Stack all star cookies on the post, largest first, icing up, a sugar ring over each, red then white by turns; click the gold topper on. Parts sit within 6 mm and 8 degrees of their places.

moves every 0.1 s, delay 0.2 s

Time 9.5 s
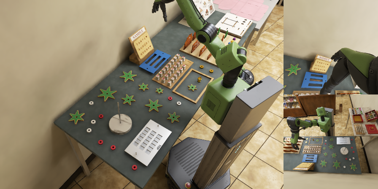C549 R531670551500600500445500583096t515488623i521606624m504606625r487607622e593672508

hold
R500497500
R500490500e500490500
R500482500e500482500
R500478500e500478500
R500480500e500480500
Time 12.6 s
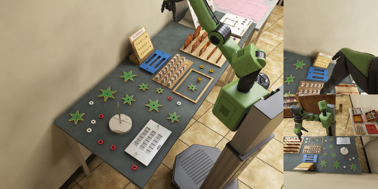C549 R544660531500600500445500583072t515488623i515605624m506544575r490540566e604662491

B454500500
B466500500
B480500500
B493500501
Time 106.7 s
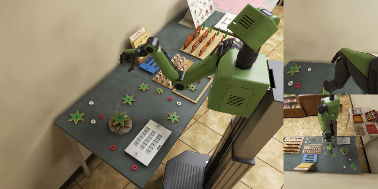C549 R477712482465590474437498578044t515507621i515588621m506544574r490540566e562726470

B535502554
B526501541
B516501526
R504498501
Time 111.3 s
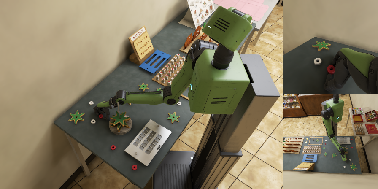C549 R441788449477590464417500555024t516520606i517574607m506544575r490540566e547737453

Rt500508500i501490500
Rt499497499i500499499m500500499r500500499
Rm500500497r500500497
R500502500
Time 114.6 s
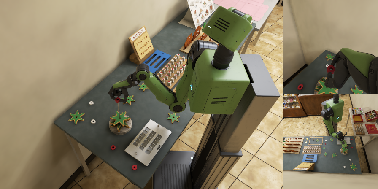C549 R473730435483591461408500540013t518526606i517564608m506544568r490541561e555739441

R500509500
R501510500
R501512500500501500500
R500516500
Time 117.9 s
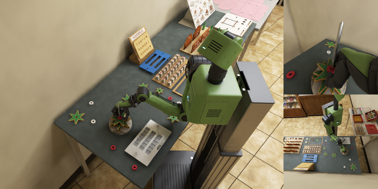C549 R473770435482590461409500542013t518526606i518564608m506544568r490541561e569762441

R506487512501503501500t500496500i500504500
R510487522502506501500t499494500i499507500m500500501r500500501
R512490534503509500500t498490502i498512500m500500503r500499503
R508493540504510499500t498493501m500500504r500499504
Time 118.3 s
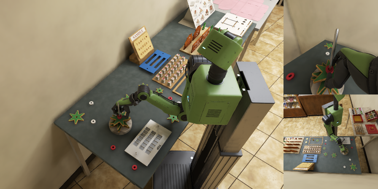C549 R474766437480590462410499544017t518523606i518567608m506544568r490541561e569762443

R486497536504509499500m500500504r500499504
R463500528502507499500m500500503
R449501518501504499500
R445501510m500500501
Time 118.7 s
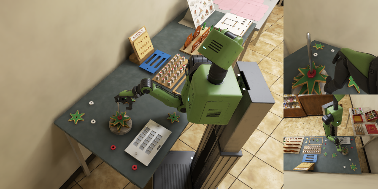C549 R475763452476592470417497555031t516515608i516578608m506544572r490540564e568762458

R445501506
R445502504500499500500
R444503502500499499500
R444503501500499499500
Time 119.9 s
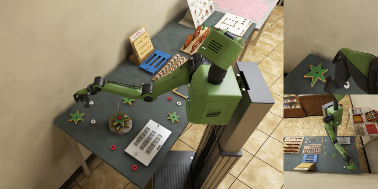C549 R411769458480593469417500556031t516515607i516579608m506544574r490540566e515737457

R500509500500500500500
hold
R500500500
hold
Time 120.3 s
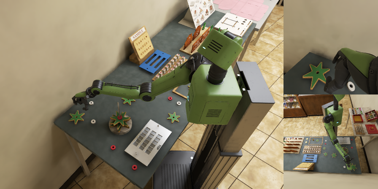C549 R409775458479593469417500556031t516515607i516579608m506544574r490540566e514735457

R500500499t499497505i499504506
R497503496500499500500
R494506491500497500500
R492511488500497500500t500498502
R492516488500497500500
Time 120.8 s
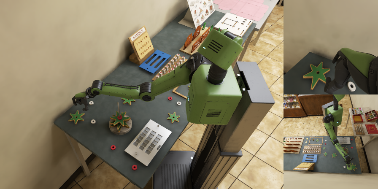C549 R409776457480593469417500555035t515513611i515582613m506544574r490540566e513735456

R495519493
R498517498
R500513500
R500508500
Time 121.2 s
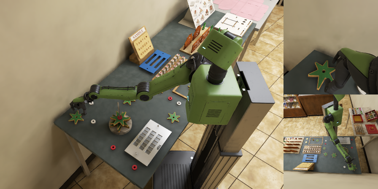C549 R406782453481593468414500552037t515511613i515583614m506544574r490540566e510731454

hold
hold
hold
hold
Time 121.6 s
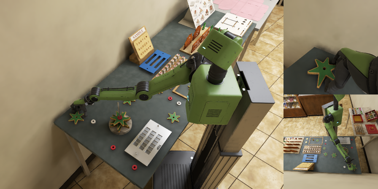C549 R406786453481593468414500552038t515511613i515583614m506544574r490540566e509730454

R500506499500499500500t501508493i501492493
R499511498t502512493i502488493
R499508498t501511494i502489495
R500504500t499500502i499502501
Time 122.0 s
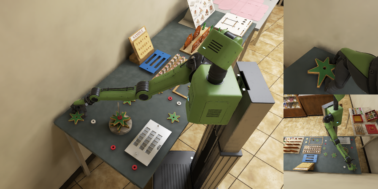C549 R406788453481593468414500551031t516515610i515578610m506544574r490540566e509730454

R500503500500500500500i500501501m500500499r500501499
Rt499502502i500498500m500500497r500500497
Rt499503501i501495499
R501504500t499504500i501494498m500500497r500500497
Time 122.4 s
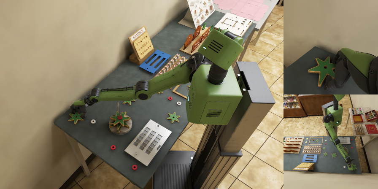C549 R405788452481593468414500551029t516517609i516577609m506544573r490540565e508729454

R501500500m500500497r500500497e501497500
R501492500t500505499i501494497m500500497e501489500
R500482500t501506497m500500497r500500497e501482500
R500473500m500500497e502481500
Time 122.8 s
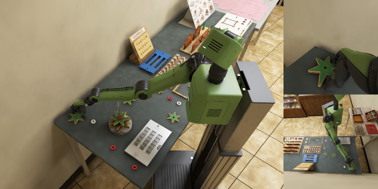C549 R405788452481593468414500551027t516517609i516575608m506544569r490540561e508728454

R501473500m500500497r500501497e502482500
R501477501e501481500
R500480501m500500497e500479500
R500480500t500505499m500501498r500501499e500479500
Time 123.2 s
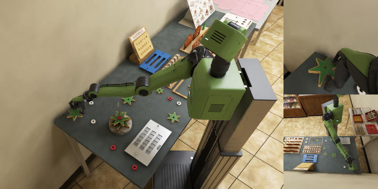C549 R406777452481593468414500551027t517518607i516575608m506544566r490541558e509721454

R500483499e499477500
R500490499e498481500
Rm500501499r500501499e498491500
hold
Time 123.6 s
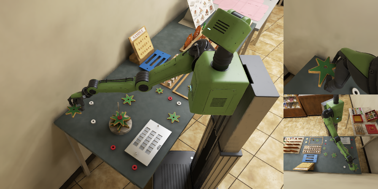C549 R406770452481593468414500551027t516518607i516575607m506545563r490542557e509711454

hold
R500499500
hold
R502498500t500510498i501490497m500499501r500500501
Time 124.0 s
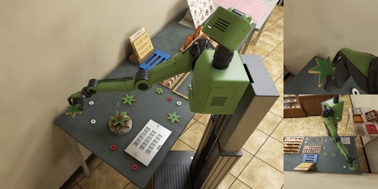C549 R405770452481593468414500551027t516518607i516575607m506545563r490543556e508709454

R504496499500500499500t501514497i502487496
R507494499
R510490497501499499500t501516496i502485495r500500499
R516485496m500501499
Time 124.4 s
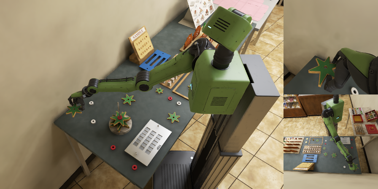C549 R407768452482593468414501551026t516518607i516575608m506544563r490543557e510712454

R521481495500499499500
R526478494500499499500
R529474493500499500500
R533471492500499501500
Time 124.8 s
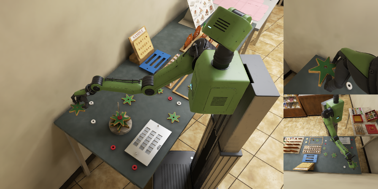C549 R414762451483593469413501550026t516519607i516575608m506545563r490543555e517719453

R535468492500498501500
R538466491500498501500
R540465490
R542466490500498500500
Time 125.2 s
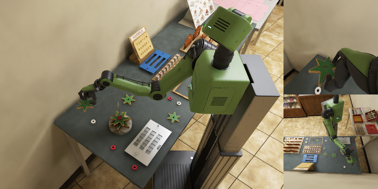C549 R429749448482593469412500548026t516519607i516575608m506545562r490543555e528728453

R543466490500498501500
R544469490500497501500
R546472489500497500500
R546480489499497499500
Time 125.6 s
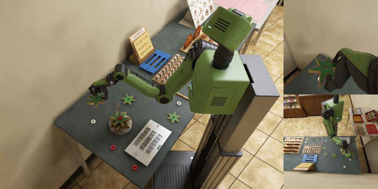C549 R447734445481593468411498546026t516519607i516575608m506545562r490543555e537733451

R544490490499497499500
R538498491499497499500
R529502493
R520503495500498498500
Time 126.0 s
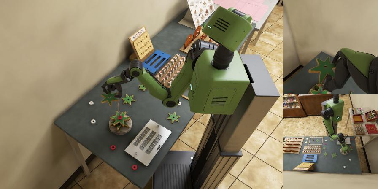C549 R467727441483593467410498543026t516519607i516575608m506545562r490543555e546737448

R513502496
R506502498
R502501499
hold
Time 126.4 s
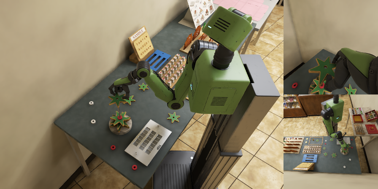C549 R475728440485593466409500541026t516519607i516575608m506545562r490543555e553739446

R500499499500500500500
hold
hold
R499501500499501501500
R499503500499502503500
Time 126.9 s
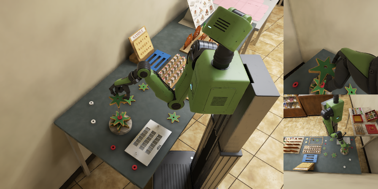C549 R475728439485593466409500540026t516519607i516575608m506545562r490543555e553739445

R500504500498502503500
R501503499498502503500
hold
R500501500
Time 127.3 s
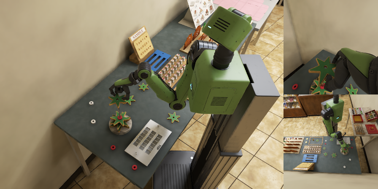C549 R475729439482592465409498542026t516519607i516575608m506545562r490543555e556740445

R500503500
R500505500
R500507500
R500508500
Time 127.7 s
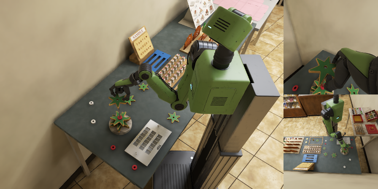C549 R475730439480591464410497543026t516519607i516575608m506545562r490543555e558741445

R500509500
R500511500
R500514500
R500519500
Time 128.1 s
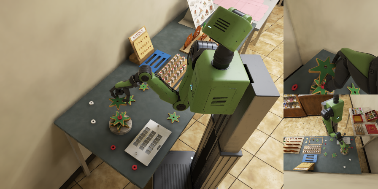C549 R475734439480591464410497543026t516519607i516575608m506545562r490543555e561741445

R500525500500501500500
R500530500
R500536500
R500539500
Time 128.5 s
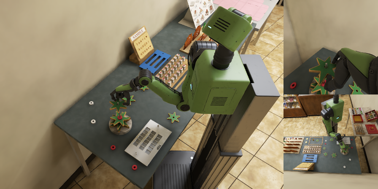C549 R475742439480591464410497544026t516519607i516575608m506545562r490543555e567742445

R500538501
R500533501500501501500
R500526501
R500519501
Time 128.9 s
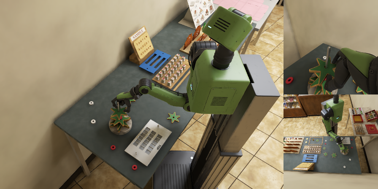C549 R475758439480591464410497544026t516519607i516575608m506545562r490543555e576742445

R500512500
R500507500
hold
hold
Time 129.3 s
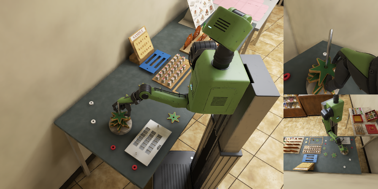C549 R475766439479591464411496545026t516519607i516575608m506545562r490543555e579742445

hold
hold
R500498500t502511497i502489496
R500496500t500504499i500496499
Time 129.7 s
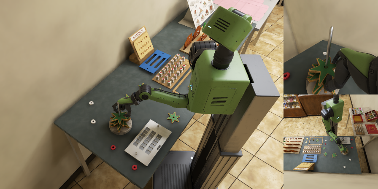C549 R475767439479591465411496545026t516519607i516575608m506545562r490543555e579742445

R500494500t500499500i500501500
R501492502500501500500t498498501i499502500
R505488509500502500500t499497502i500503500
R507485518501504501500t499496503i500503501
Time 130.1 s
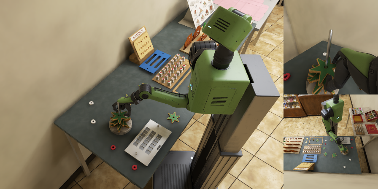C549 R475765439478591464411496545028t517518607i516576608m506545562r490543555e579742445

R500490528501507501500i499503503m500500501r500500501
R488496535501509500500t499498500i499502502m500499505r500499505
R474501535501509500500t500500499m500499506r500497506
R464505532501508500500t500500499m500500506r500497507
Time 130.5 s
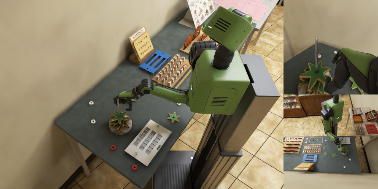C549 R476761448475591467415495552034t516514610i515580610m506545563r490543556e580742452

R459506529500508500500m500500506r500499505
R458506528499508500500m500499505r500500504
R457506528499508500500m500499504
R457506528499507500500
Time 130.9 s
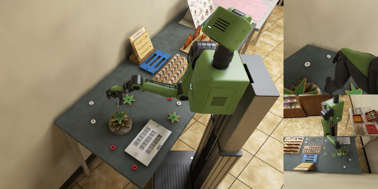C549 R460763461471591471422495562034t515514609i515580610m506544571r490540564e567741463

R457508527499507500500r500500501
R458509526499506500500
R462510524499505500500
R467513522499505500500
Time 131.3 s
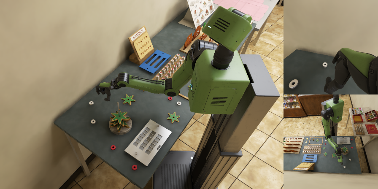C549 R441766472469591472429497570033t515514609i515580610m506544574r490540566e549736467

R477517516499503499500
R486519510499502499500
R494518505
R499514502
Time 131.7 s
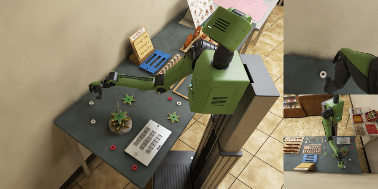C549 R428773480468591472433500574033t515514609i515580610m506544574r490540566e535730468

hold
R501502500500500500500
hold
hold
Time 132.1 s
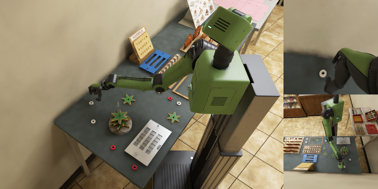C549 R427777481468590471433500574033t515514609i515580610m506544574r490540566e533729468

R496502497500499500500t501504497i501496497
R493504493500498500500t501505497i501495497
R490506490500497500500t501505498
R490509490500497500500
R492513492500497500500t500506499i501494499m500500498r500501498
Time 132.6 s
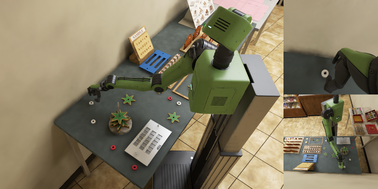C549 R425779479469590471432500573027t516517607i516576607m506544574r490540566e531728467

R495517495500498500500t500501500i500498500m500500501r500501500
R498516498t500506499i501494499m500500498r500500498
R500513500t500498500i500502501m500500501r500500501
R500508501m500500501
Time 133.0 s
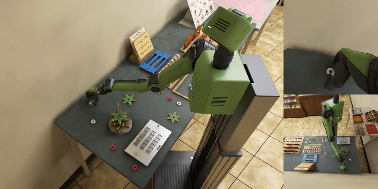C549 R422785476470590470429500570021t516521606i517572607m506544573r490541565e526725465

R500504501
R500502500
hold
hold
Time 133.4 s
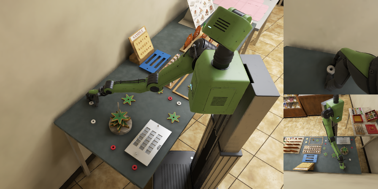C549 R422788476470590469429500570024t516520606i517574608m506544574r490541566e525724464

hold
R500502500t501507500i501492500
R500504500500499500500t501511500i501488500
R500503500i501488500
R501502500500500500500t500508500i501490500
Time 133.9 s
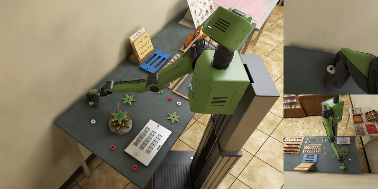C549 R422789476470590469429500570019t517523606i517570608m506544574r490541566e524724464

Rt499497499i500499498m500500499
Ri500499498m500500497r500500497
R501502500
R501497499t500501500i501497499m500500497r500500497
